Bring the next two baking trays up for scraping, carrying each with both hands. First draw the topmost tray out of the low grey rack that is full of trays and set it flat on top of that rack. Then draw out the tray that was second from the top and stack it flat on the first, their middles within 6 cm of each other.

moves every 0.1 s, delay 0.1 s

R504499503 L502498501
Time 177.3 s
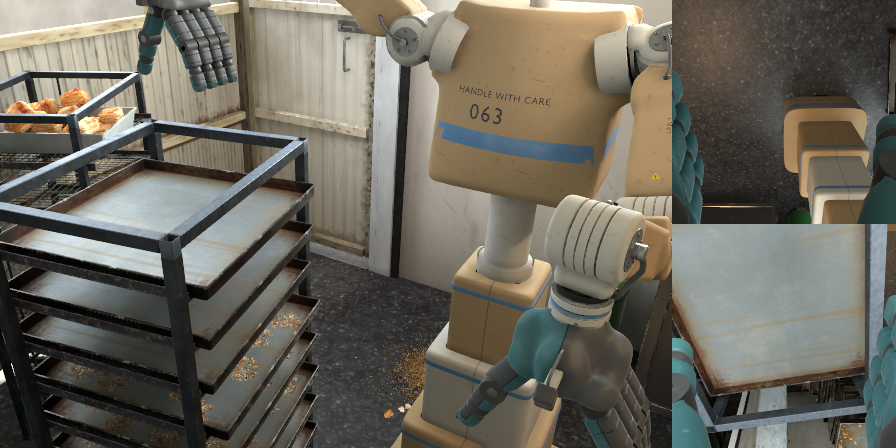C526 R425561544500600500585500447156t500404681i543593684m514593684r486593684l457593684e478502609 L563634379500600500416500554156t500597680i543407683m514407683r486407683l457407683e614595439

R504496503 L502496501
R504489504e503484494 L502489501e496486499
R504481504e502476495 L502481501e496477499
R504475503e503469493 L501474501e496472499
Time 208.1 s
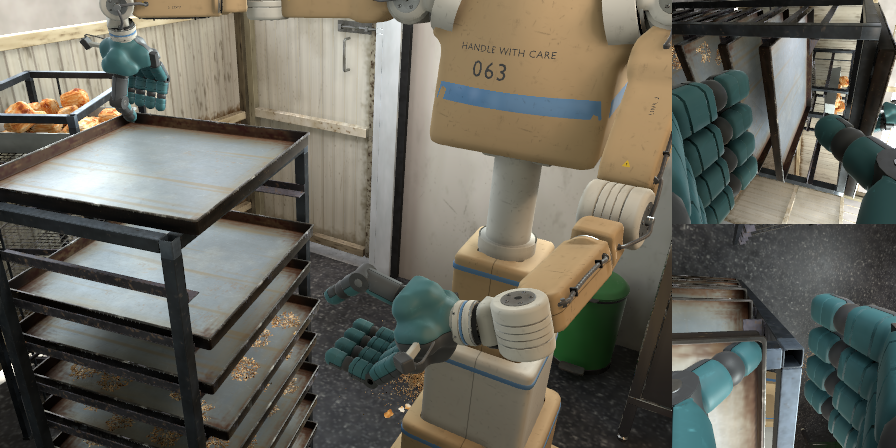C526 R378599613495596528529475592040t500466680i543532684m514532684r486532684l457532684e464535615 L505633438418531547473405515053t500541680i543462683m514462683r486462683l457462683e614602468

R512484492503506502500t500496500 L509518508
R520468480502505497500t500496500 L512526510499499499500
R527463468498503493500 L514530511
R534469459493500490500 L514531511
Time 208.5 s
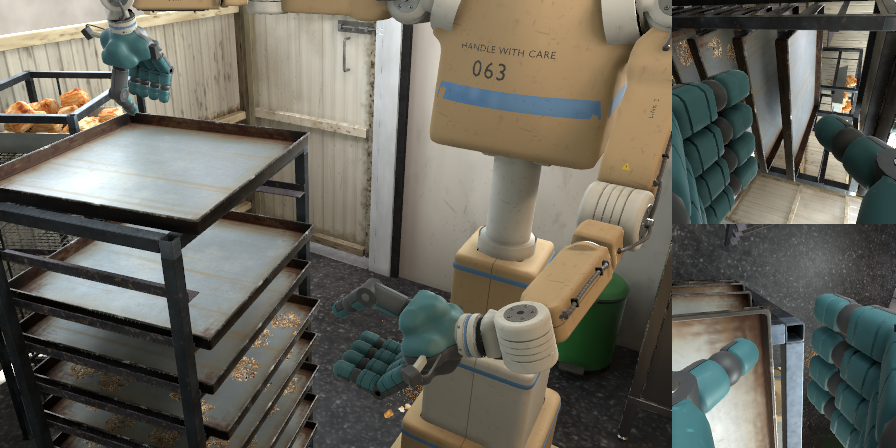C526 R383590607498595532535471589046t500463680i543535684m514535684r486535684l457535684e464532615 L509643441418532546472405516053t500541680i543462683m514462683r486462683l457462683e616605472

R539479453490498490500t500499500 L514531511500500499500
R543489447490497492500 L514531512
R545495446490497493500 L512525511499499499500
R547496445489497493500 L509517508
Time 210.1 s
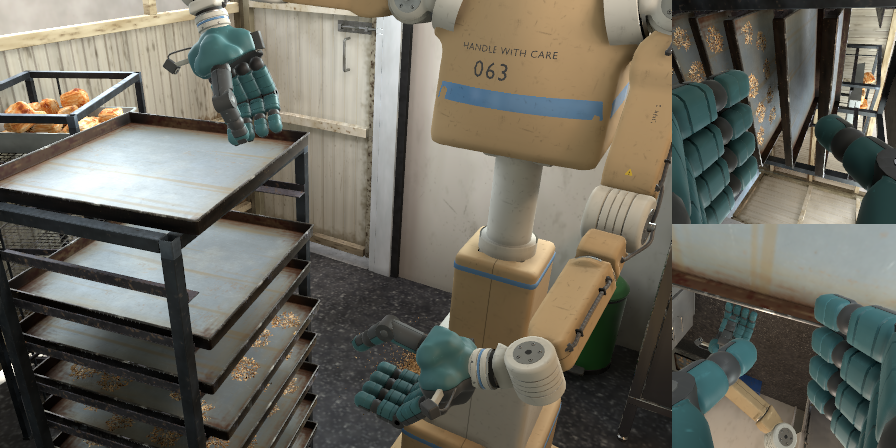C526 R463582514530590469519526595047t500462680i543535684m514535684r486535684l457535684e464526615 L516663448418534545470406516053t500541680i543462683m514462683r486462683l457462683e620609477

R558505457478500493500
R560508459476500493500
R557511467475501492500
R553513475475502492500
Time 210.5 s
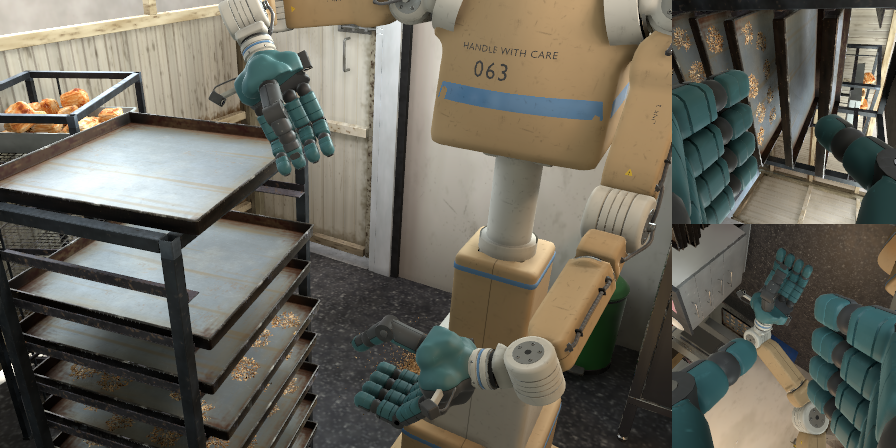C526 R488586495539572443522553582047t500462680i543535684m514535684r486535684l457535684e465543615 L516663448418534545470406516053t500541680i543462683m514462683r486462683l457462683e620609477

R547513483476503493500
R539514491478506493500
R531514498480509493500
R527516503481510494500
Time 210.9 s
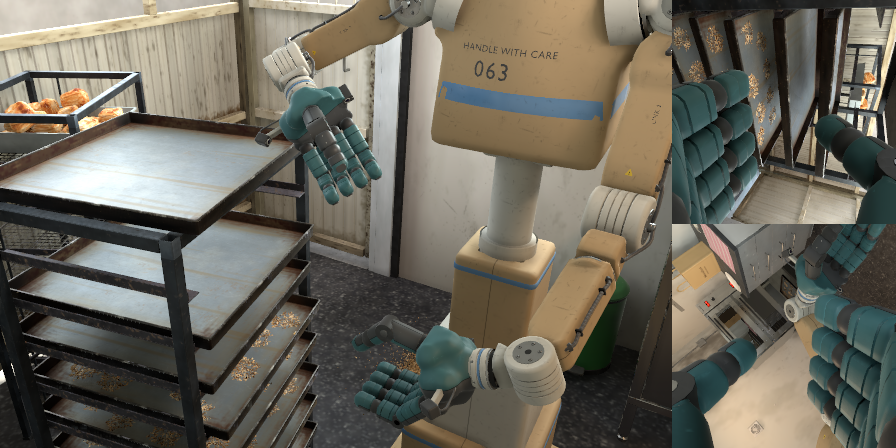C526 R506592488540544420534574558047t500462680i543535684m514535684r486535684l457535684e479572622 L516663448418534545470406516053t500541680i543462683m514462683r486462683l457462683e620609477

R520520512484514494500
R513525520486518494500
R507530528488521495500
R500538538491526494500
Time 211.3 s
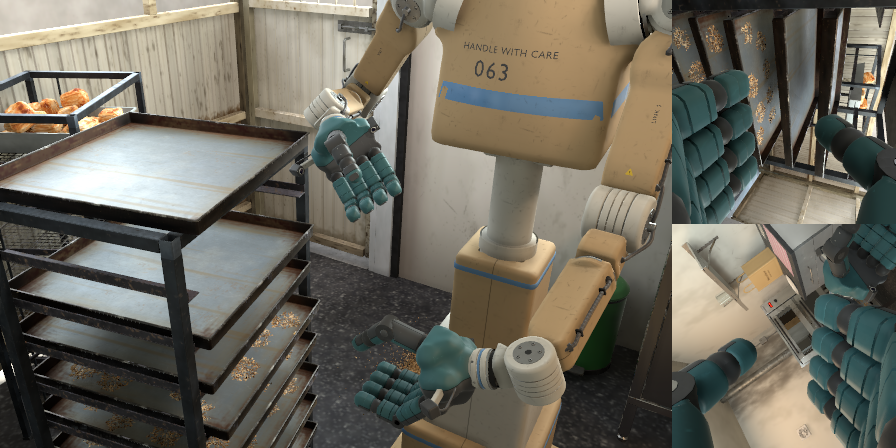C526 R513602494521519404551581528047t500462680i543535684m514535684r486535684l457535684e519595634 L516663448418534546471406516053t500541680i543462683m514462683r486462683l457462683e620609477

R493543545494529494500
R488546550496529494500
R484545550497528494500
R480546549498527494500 L500499500
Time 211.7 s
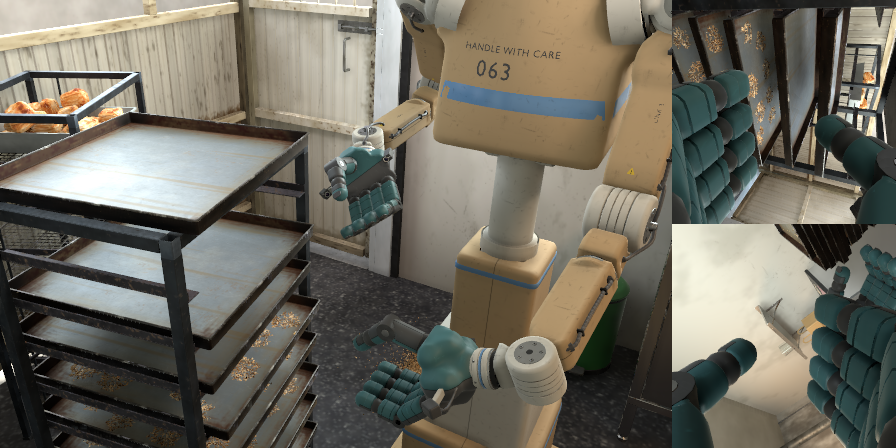C526 R508621514480510403564577494047t500462680i543535684m514535684r486535684l457535684e570592639 L517663448418534545471406516053t500541680i543462683m514462683r486462683l457462683e619608477

R479546549499526494500
R478546548499526494500
R478542544499525495500
R480537537499522496500
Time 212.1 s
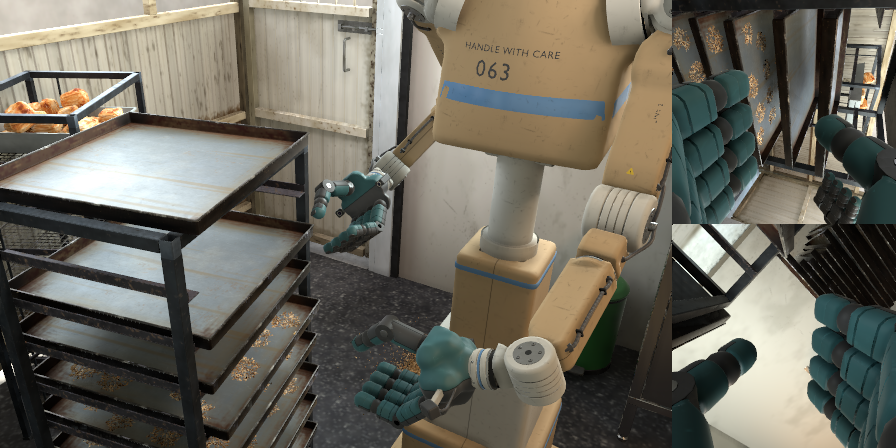C526 R497642536444512418564570467047t500462680i543535684m514535684r486535684l457535684e587587635 L516663448418534546471406516053t500541680i543462683m514462683r486462683l457462683e619608476

R483530530499520497500
R486523523499517497500
R490516515500513498500
R495505506
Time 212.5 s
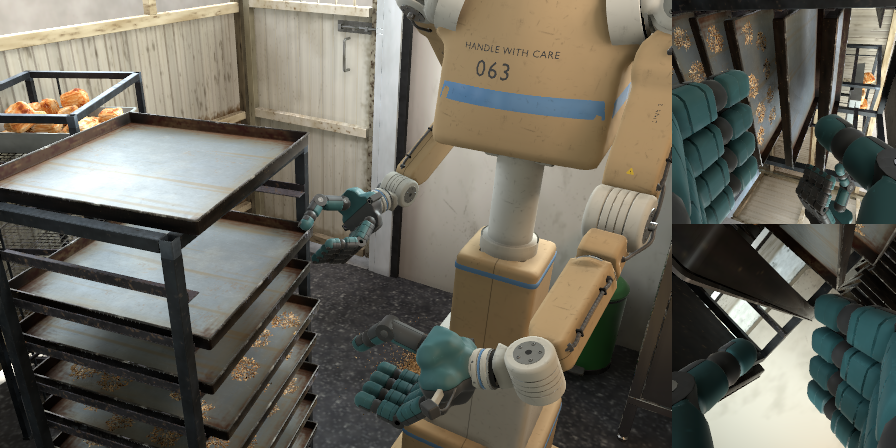C526 R490655549425514435556566450047t500462680i543535684m514535684r486535684l457535684e588590630 L516663448418534545470406516053t500541680i543462683m514462683r486462683l457462683e619608476

R499498500
hold
hold
hold
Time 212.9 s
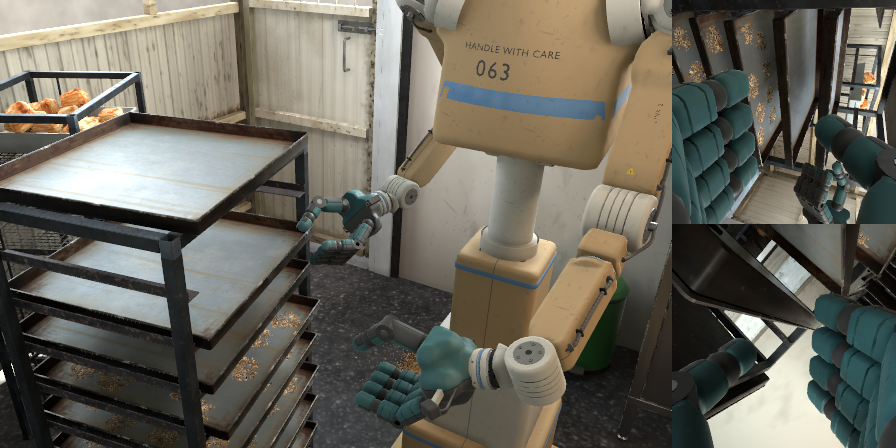C526 R489656550423515438554566448047t500462680i543535684m514535684r486535684l457535684e589591629 L516663448418534545470406516053t500541680i543462683m514462683r486462683l457462683e619608476

hold
R500497498
R500497498
hold
hold
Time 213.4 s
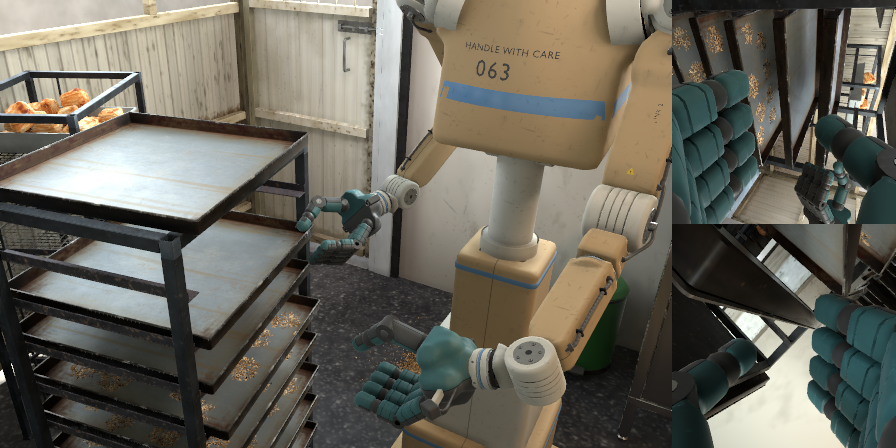C526 R489656549423515438554566448047t500462680i543535684m514535684r486535684l457535684e589591629 L516663448418534545470406516053t500541680i543462683m514462683r486462683l457462683e619608476

R496504503500501500500t500503500i500496500m500496500r500496500l500496500
R492510506500502500500t500505500i500495500m500495500r500495500l500495500
R490513507500502500500i500495500m500495500r500495500l500495500
R490513507501502500500t500505500i500495500m500495500r500495500l500495500
R491511506501503500500t500505500i500495500m500495500r500495500l500495500
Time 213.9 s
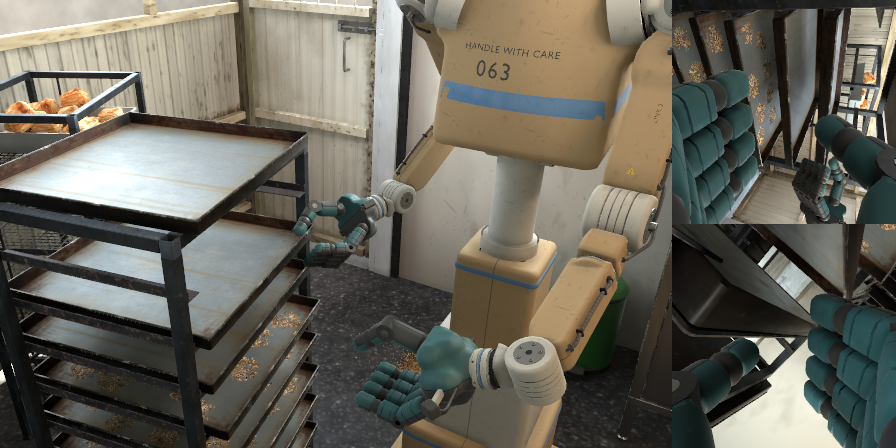C526 R486660551422515439554566447040t500465680i543531684m514531684r486531684l457531684e584593629 L517663448418534545470406516053t500541680i543462683m514462683r486462683l457462683e619608476

R493509505501504500500t500501500i500495500m500495500r500495500l500495500
R495507505501504499500i500495500m500495500r500495500l500495500
R496505504500503499500t500499500i500495500m500495500r500495500l500495500
R499502502i500495500m500495500r500495500l500495500
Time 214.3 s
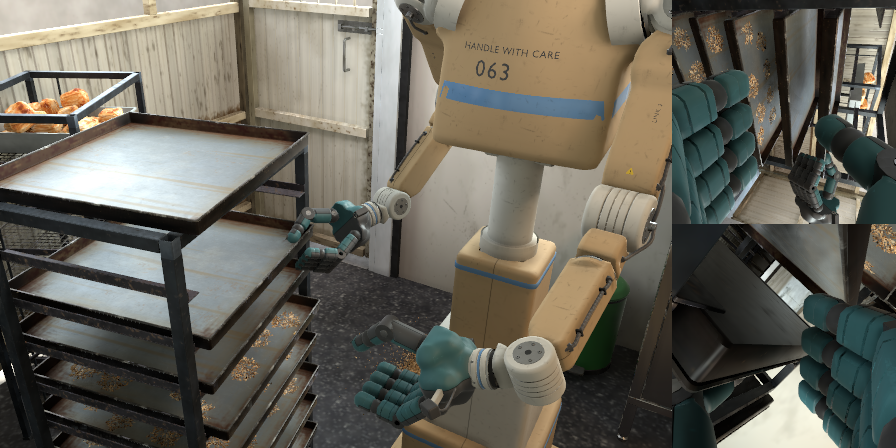C526 R481665554419516443551566445032t500467680i543525684m514525684r486525684l457525684e580596629 L516663448418534545470406516053t500541680i543462683m514462683r486462683l457462683e619608476

R501500501t500499500i500495500m500495500r500495500l500495500
Ri500495500m500495500r500495500l500495500
Ri500495500m500495500r500495500l500495500
R501498500i500495500m500495500r500495500l500495500
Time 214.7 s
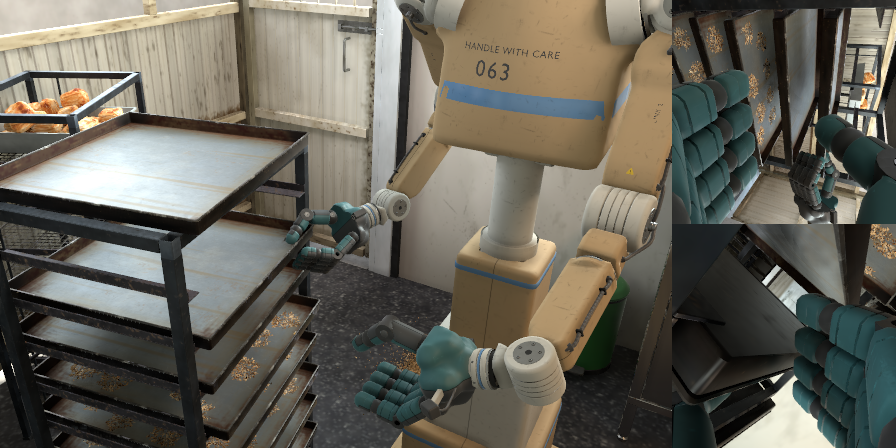C526 R481666554419516444551566445027t500467680i543519684m514519684r486519684l457519684e580596629 L516663448418534545470406516053t500541680i543462683m514462683r486462683l457462683e619608476

Ri500495500m500495500r500495500l500495500
Ri500495500m500495500r500495500l500495500
Ri500495500m500495500r500498500l500495500
Ri500495500m500495500r500501500l500495500
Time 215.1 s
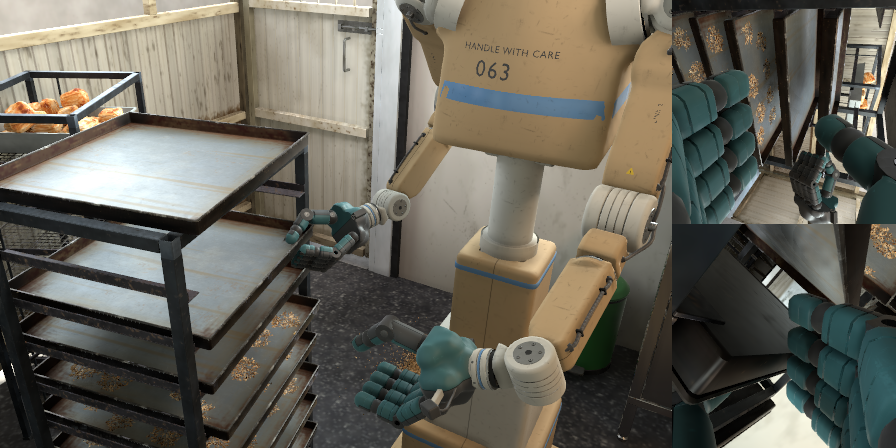C526 R481666554419516444551566445021t500467680i543513684m514513684r486513684l457513684e580596629 L516663448418534545470406516053t500541680i543462683m514462683r486462683l457462683e619608476

R501497501i500494500m500494500l500494500
Rt500505499i500498499m500498499r500498499l500498499
R500498501500501500500
R500498500t500506499i500498499m500498499r500498499l500498499
R502498500500500500500
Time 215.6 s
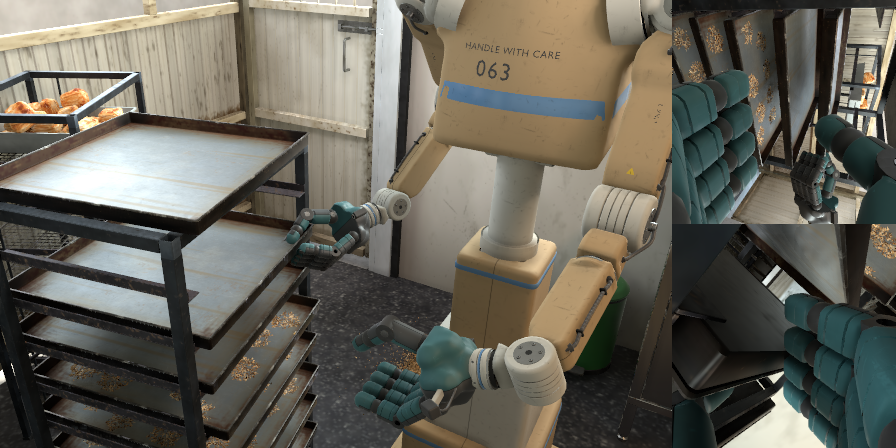C526 R481665554419516444551566445016t500469680i543511683m514511683r486511683l457511683e580596629 L517663448418534545471406516053t500541680i543462683m514462683r486462683l457462683e619608476

R508498498500497501500t500504499
R517499496501493502500t500504499i500498499m500498499r500498499l500498499 L500498501
R529499493501488504500t500505498i500498499m500498499r500498499l500498499 L496498503
R540500490501484506500t500506498 L492498504
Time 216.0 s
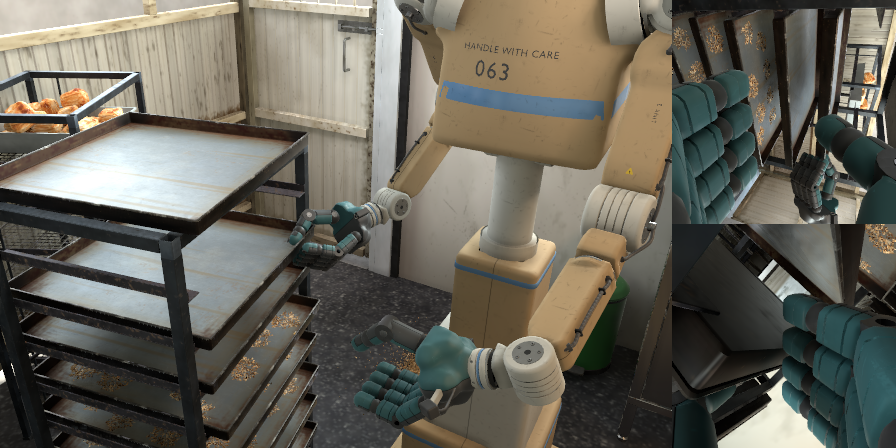C526 R483665553421516440553567447014t500470680i543509683m514509683r486509683l457509683e581596629 L516663448418534546470406516053t500541680i543462683m514462683r486462683l457462683e619608476

R544501489501483506500t500508498i500498500m500498500r500498500l500498500 L490498505
R531501493500489504500t500509498 L493498503
R514500499500495502500
R504499500t500509497i500498499m500498499r500498499l500498499
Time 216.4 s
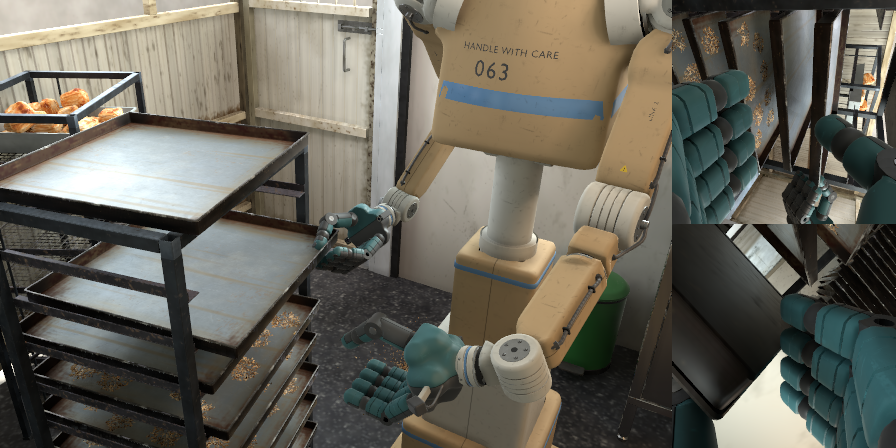C526 R498665548434511426557571459011t500471680i543507682m514507682r486507682l457507682e584594629 L512663449418534546471406516053t500541680i543462683m514462683r486462683l457462683e616607476

Rt500510497i500498499m500498499r500498499l500498499
R501498500500500500500t500509497i500497499m500497499r500497499l500497499
hold
Rt500507498i500497499m500497499r500497499l500497499
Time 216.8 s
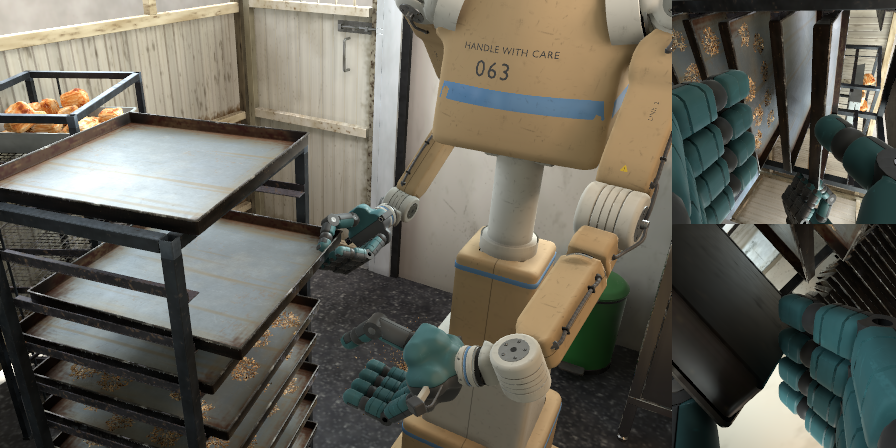C526 R498665548435511425558571460004t500476678i543506682m514506682r486506682l457506682e583594630 L512663449418534546470406516053t500541680i543462683m514462683r486462683l457462683e616607476

Rt500507498m500496499r500497499
Rt500508498i500497499r500496499l500497499
R503498500t500508498i500496499m500495499r500496499l500496499 L500498501
R510498498500497502500t500509498r500495499 L496498502
R518498495500494503500t500510497i500495499m500494498r500495498l500495499 L493498503500501500500
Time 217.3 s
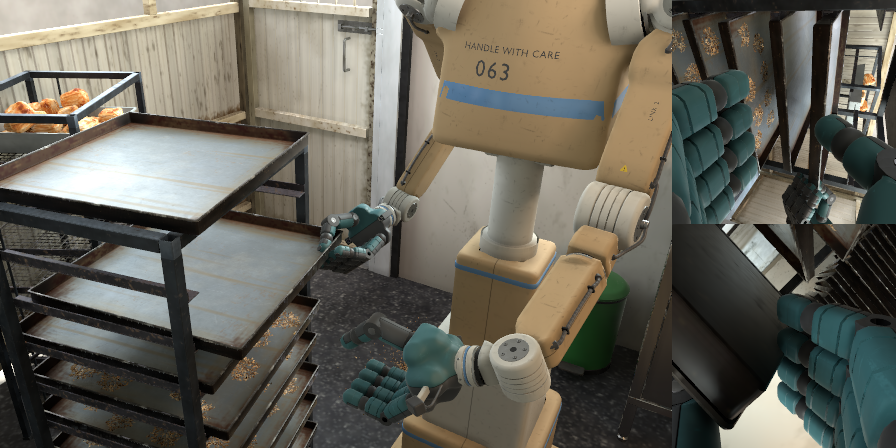C526 R498665548435511425558571460001t500478678i543505682m514505682r486505682l457505682e584594630 L511663449418534545470406516053t500541680i543462683m514462683r486462683l457462683e616607476

R528498492500490504500t500512496i500495498r500495498l500495498 L491498503
R536497489500488505500t500513495i500495498m500494498r500494498l500495498 L491498503
R539497488500486505500i500495498l500495498 L492499503
R539497488500486505500t500514495i500494498m500494498r500494498l500494498 L492498503500501500500
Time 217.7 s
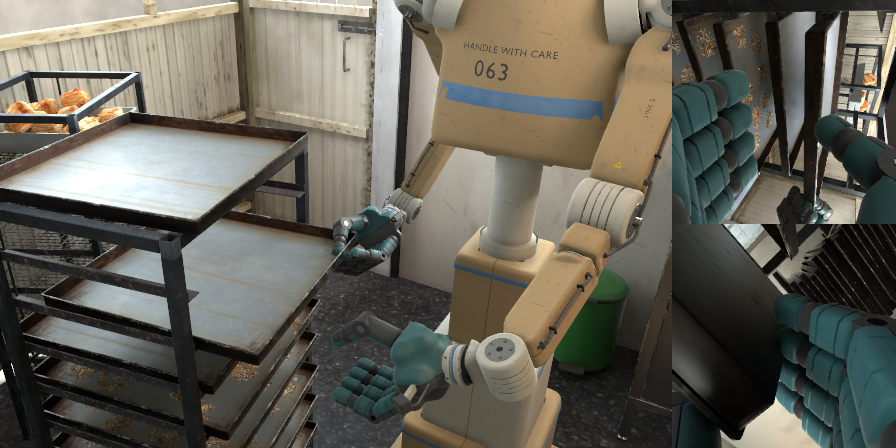C526 R508666544444509417559574468000t500479679i543503682m514503682r486503682l457503682e586593628 L507663451418534546471406517053t500541680i543462683m514462683r486462683l457462683e612605475

R538497489500486505500m500493497r500493497 L491498504
R535497489500486504500t500514495 L490498504
R531498490500487504500i500493497m500492496r500492496l500493497 L491499503
R526497492500489504500t500514494r500491496 L491498503
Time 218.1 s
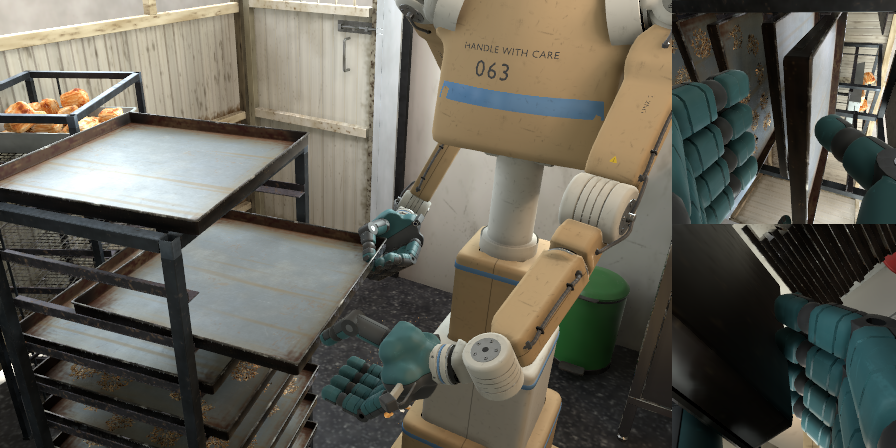C526 R524666539461507408560577480000t500481678i543503682m514503682r486503682l457503682e588593627 L502663452419534547471406516053t500541680i543462683m514462683r486462683l457462683e607601473

R521496493499492503500 L491498503500501500500
R517496495499494503500t500515494i500492497m500491496l500492497 L492498503
R510497497500496502500
hold
